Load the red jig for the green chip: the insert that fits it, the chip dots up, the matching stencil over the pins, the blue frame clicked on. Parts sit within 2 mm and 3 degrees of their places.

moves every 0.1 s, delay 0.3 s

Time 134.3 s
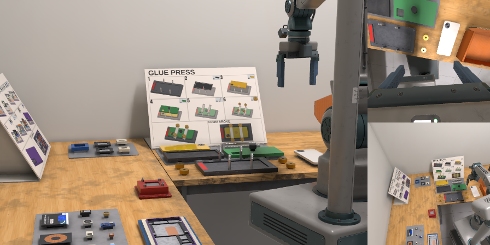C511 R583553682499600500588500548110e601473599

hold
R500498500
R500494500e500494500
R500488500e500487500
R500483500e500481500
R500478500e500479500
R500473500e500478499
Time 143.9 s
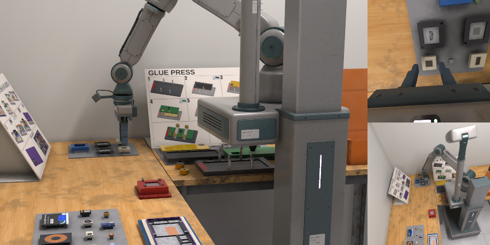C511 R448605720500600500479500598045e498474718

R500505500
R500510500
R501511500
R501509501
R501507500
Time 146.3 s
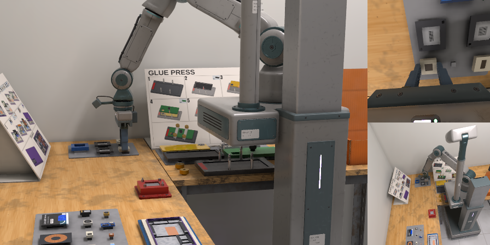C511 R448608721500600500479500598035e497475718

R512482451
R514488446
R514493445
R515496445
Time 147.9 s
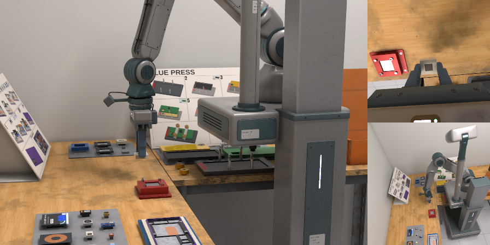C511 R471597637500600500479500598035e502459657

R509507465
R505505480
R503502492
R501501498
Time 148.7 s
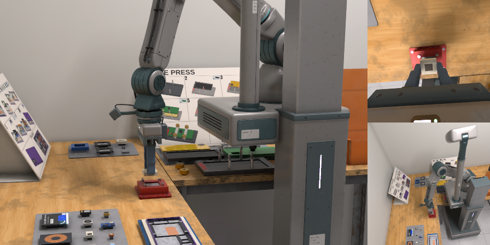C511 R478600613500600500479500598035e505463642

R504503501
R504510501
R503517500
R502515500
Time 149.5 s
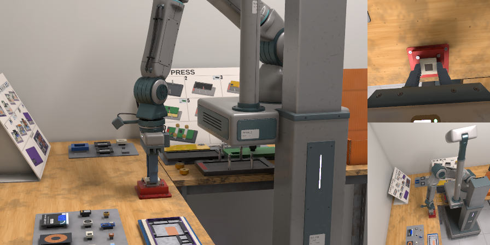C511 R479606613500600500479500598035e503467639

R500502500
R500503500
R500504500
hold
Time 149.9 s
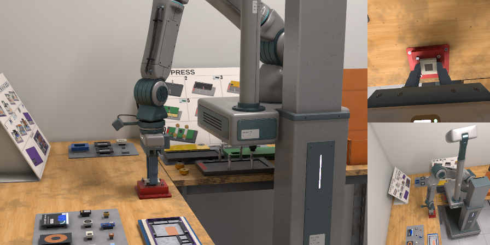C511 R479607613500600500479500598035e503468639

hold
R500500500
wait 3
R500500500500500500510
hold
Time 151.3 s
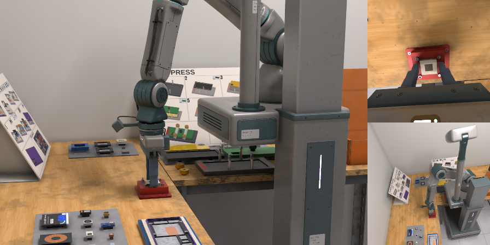C511 R479608613500600500479500598045e502469638

R488483524500514500500
R481485536500520500500
R478488545500524500476
R476492549500526500500
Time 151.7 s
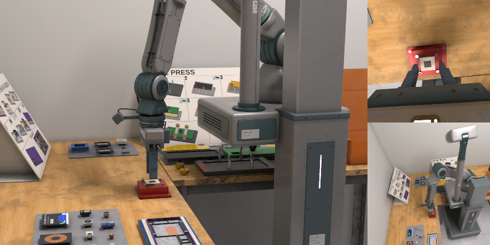C511 R478601616499600500486500599045e505463644

R475496551500526500500
R475497551500526500500
R475498550500526500500
R475499550500526500500
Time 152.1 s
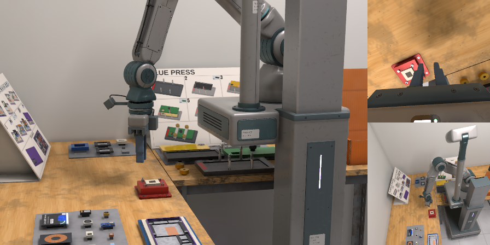C511 R469597632500600500517500599021e503460653

R475500550500526500500
R475500551501526500500
R476500551501526500500
R475500550500526500500
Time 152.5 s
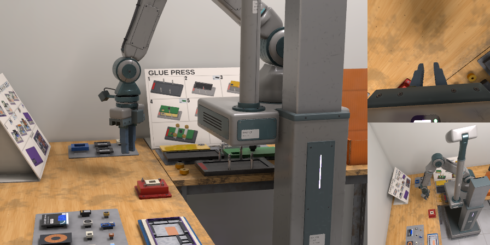C511 R458596654500600500553500585021e499461665

R475500550500526501500
R475500551500526501500
R475500550500526500500
R475500550501526500500
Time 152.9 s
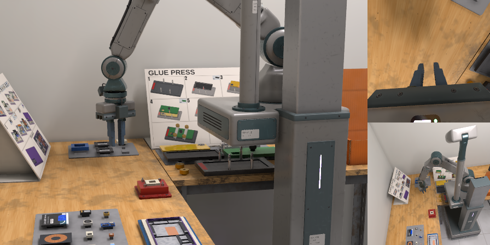C511 R445596678500600500584500554021e493465678

R475500550501526500500
R475501549500526501500
R475502550500526501500
R475503551501526500500
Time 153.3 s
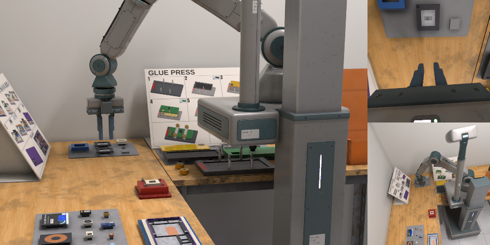C511 R436597697501600500597499523021e490470684

R475505550501526500500
R476510548500526501500
R477515546500525501500
R481519538501522501500
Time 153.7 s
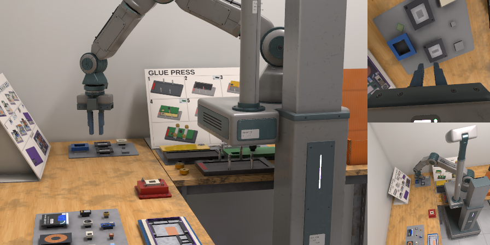C511 R423597721501600500598499479021e484484695

R486520528501517500500
R493513514500510500500
R498505505
hold
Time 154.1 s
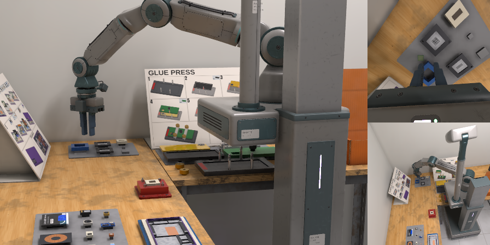C511 R415603738501600500586499450021e480498702

hold
R499502500
R499503499500499501500
R499503499
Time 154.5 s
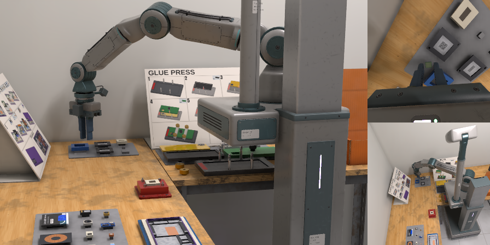C511 R413607742501600500581499442021e479505704

R500503500
R500508500
R500513500
R500513500
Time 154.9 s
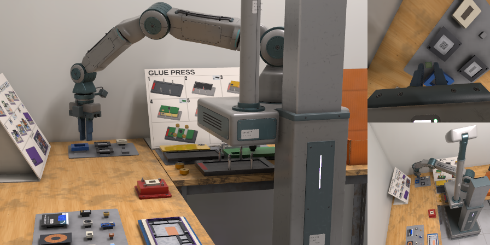C511 R413608741500600500582500443021e479505705

R501509500
R500505500
R500503500
R500502500
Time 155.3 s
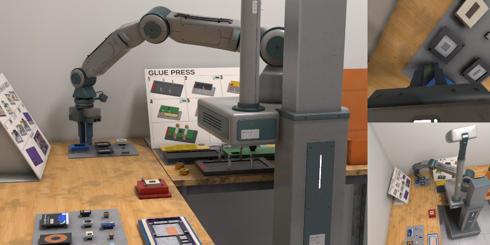C511 R413612741500600500582500443021e479509705

hold
hold
hold
R500501500
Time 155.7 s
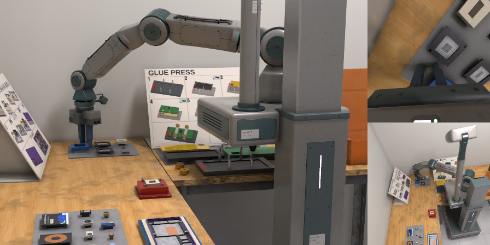C511 R413614741500600500582500443021e479510705

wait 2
R501501500500500500496
hold
R500501500500500499497
hold
R500501500500500500497
hold
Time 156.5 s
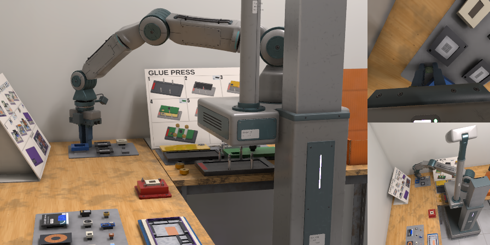C511 R413614741500600500582500443017e479510705

hold
R501494500
R501486500
R500480500
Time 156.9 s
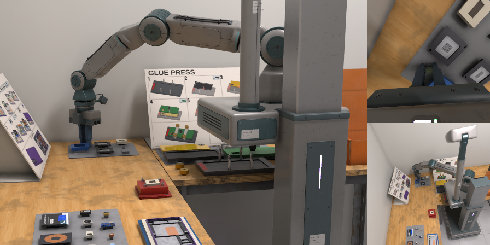C511 R412614741500600500582500443016e479510705

R501479498500499500500
R506479489500493500500
R511478478500486500500
R517480465500480499500
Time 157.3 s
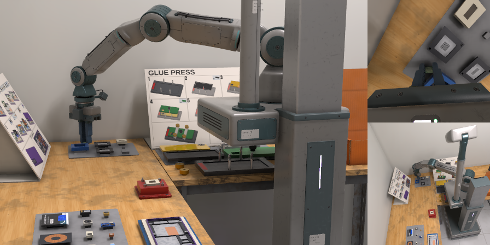C511 R413609741500600500582500443016e479506705

R521484456500476499500
R524490452500474500500
R525494450500473500500
R525497450500474499500
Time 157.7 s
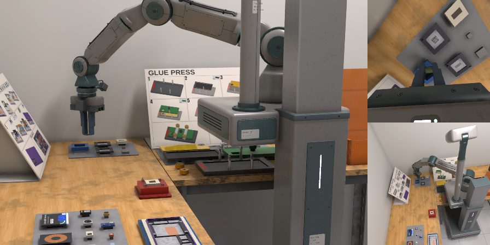C511 R417600733500600500591500459016e481492699

R525498450500474499500
R525499450499474499500
R525499450499474500500
R525499450500474500500
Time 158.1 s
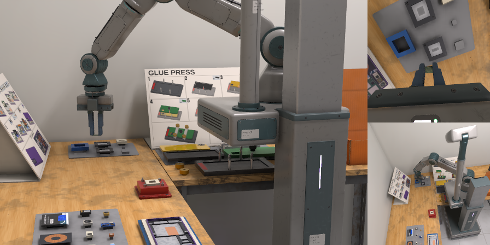C511 R428597711500600501600500497016e486477689

R525499450500474499500
R524500450500475499500
R524500450499475500500
R525500450499474500500
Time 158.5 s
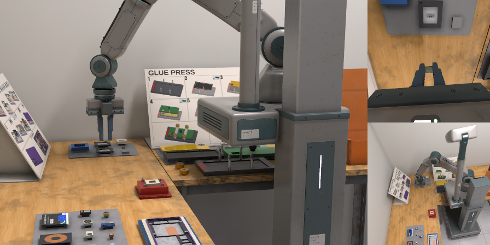C511 R440597687499600501592500540016e492467679

R525500450500474499500
R525500450500474499500
R524500450500474500500
R525500450500474500500
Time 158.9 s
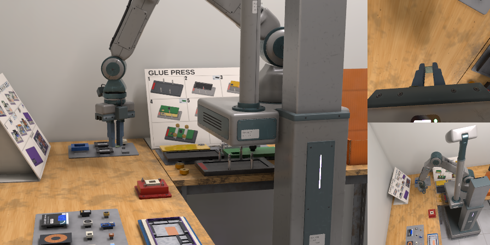C511 R451597666499600500570500571016e496463669

R525501450500474499500
R524502450499475499500
R524503450499475500500
R525507451500474500500
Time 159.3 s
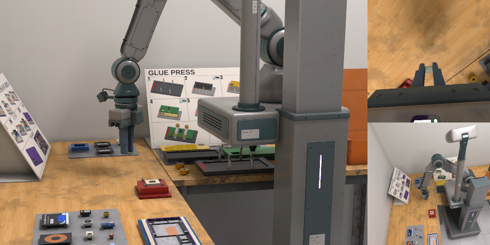C511 R462597645500600501538499593016e500461658

R524510452500474500500
R519513461500478500500
R514514472500483500500
R508510484500490500500
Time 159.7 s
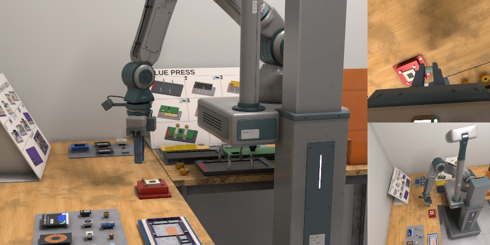C511 R472599623500600500500500600016e503463646

R503504493
R501501499
hold
hold
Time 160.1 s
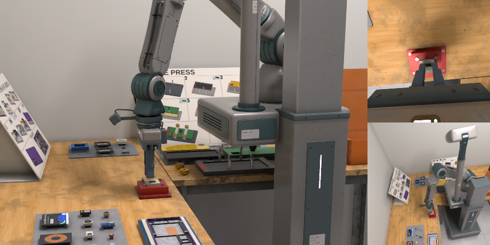C511 R477604613500600501479499598016e504466640

R500500500
hold
R500504500
R500508500
R500507500
R500504500
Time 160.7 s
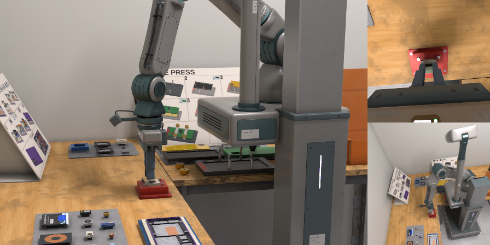C511 R477604613500600500479500598016e503467639

R500502500
hold
hold
hold
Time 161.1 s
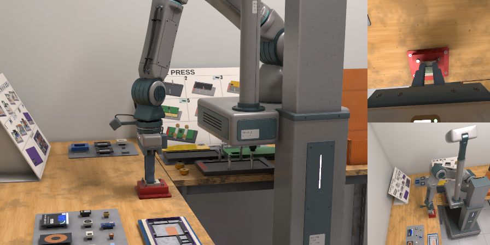C511 R477607613500600500479500598016e503468638

R500501500500500500507
hold
hold
hold
hold
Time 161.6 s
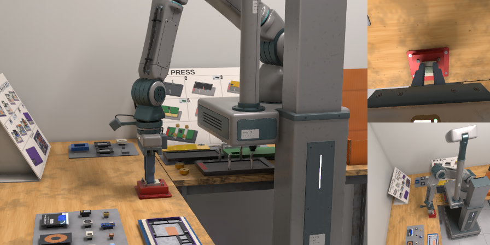C511 R477607613500600500479500598023e503468638

hold
R500492500
R500484502
R496481513
R491484526
R485487538
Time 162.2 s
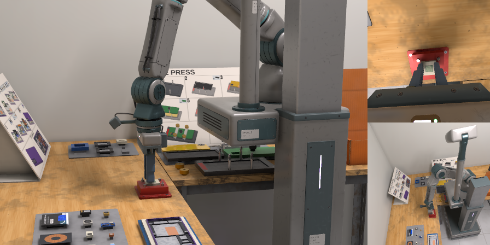C511 R477604613500600500479500598023e504466640

R483490546500501500540
R481493550500501500540
R481496552500500500536
R481498552
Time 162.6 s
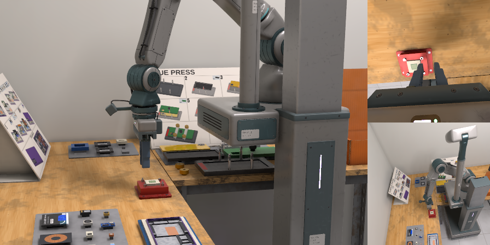C511 R473598625500600500479500598023e503462648

R481499551
R481499551
R482499551
R482500551500500499500
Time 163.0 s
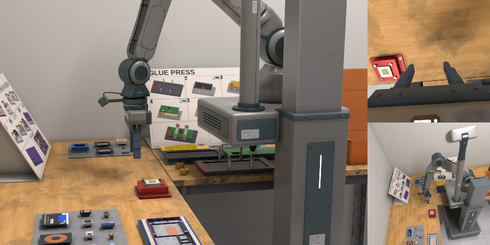C511 R463597649499600500479500598065e499460668

R481500551
R481500551500500500500
R481500551
R481500552
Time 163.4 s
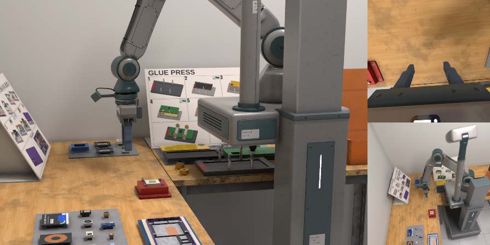C511 R455597671500600500479500598065e496462685

R481501551
R481500551
R481500551
R481501551
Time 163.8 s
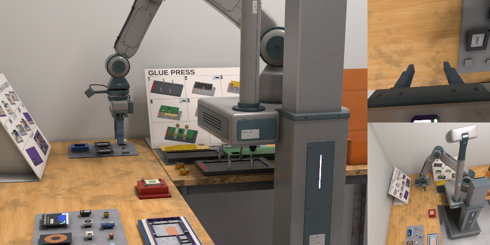C511 R447597691500600500479500598065e496465696

R481502550
R481503550
R482505551
R482510550
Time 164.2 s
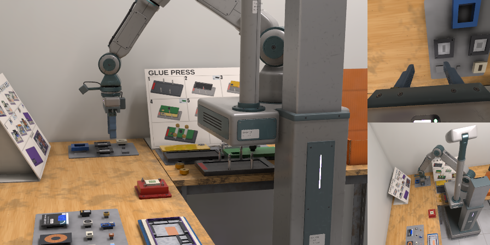C511 R439597712500600500479500598065e496471710

R482514548
R485519539
R490520528
R495513515
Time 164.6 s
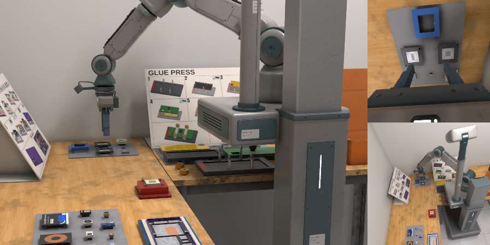C511 R430601736500600500479500598065e495485724

hold
hold
hold
R499505500
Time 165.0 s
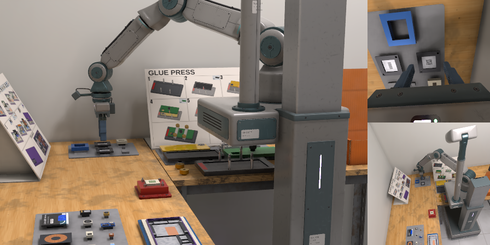C511 R427607744500600500480500598065e493493728

R499510500
R499512500
R499509500
R500507500
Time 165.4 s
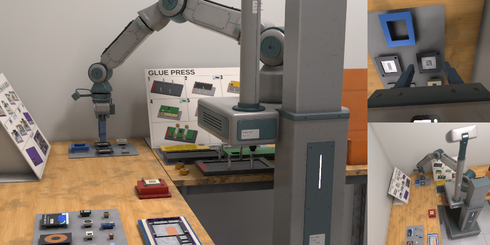C511 R427609744500600500480500598065e493494728

R500504500
hold
hold
R501500500500500500487
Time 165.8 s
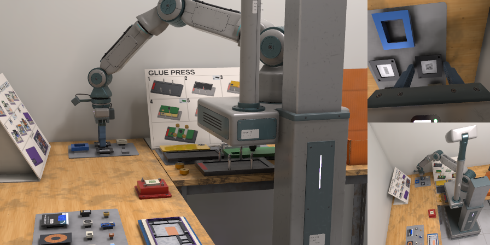C511 R426612744500600500480500598065e492497728

hold
hold
hold
R500500500500500500495
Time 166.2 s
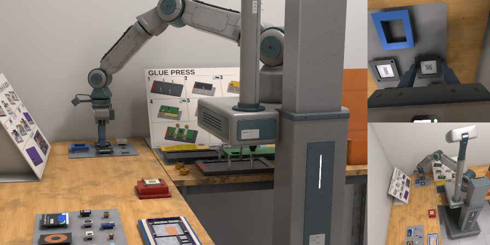C511 R426612744500600500480500598055e492497728

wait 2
R500492500
R501484498
R504478490
R508477479
R513477466
R517480457
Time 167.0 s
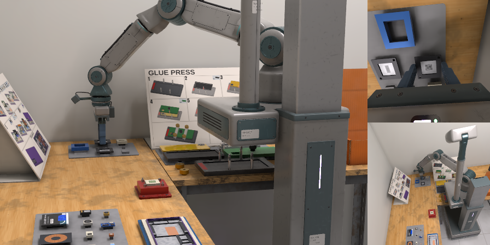C511 R427608744499600500480500598055e493492727

R519486451
R520492449
R521496449
R521497449
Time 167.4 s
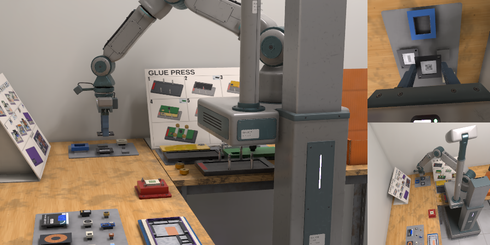C511 R433599728499600500479499598055e496477718

R520498449
R520499448
R520499449
R520499449
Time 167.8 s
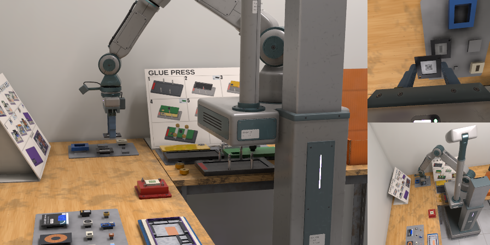C511 R441597709499600500480500598055e496470709

R520500448
R520500448
R520500449
R520499449
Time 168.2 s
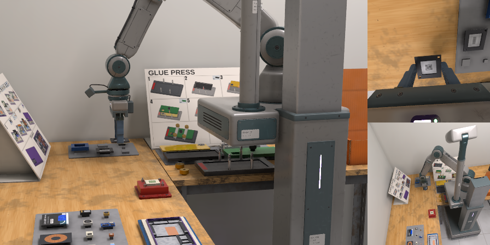C511 R449597687500600500479500598055e496464695

R520500449
R520500449
R520500449
R521500448
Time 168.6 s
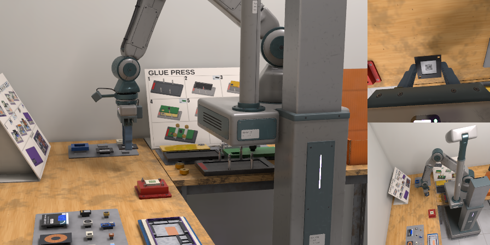C511 R458597665500600500480500598055e497461680

R520502448
R519504449
R519507450
R519510452
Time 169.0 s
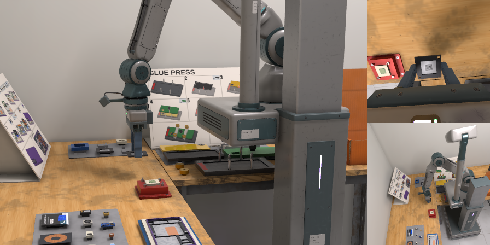C511 R467597643500600500480500598055e500460663

R516513460
R512514471
R506510484
R503505493
